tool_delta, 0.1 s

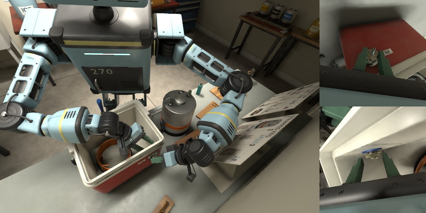R -19 639 314, 66 75 -2, -69 59 -42, 45. L 24 640 254, -67 72 16, -69 -54 -48, 25. Base. Camera 1542, 4 76 65, 100 -6 0

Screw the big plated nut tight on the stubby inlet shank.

R499501499485500493500 L499503502535499481487 B500500500
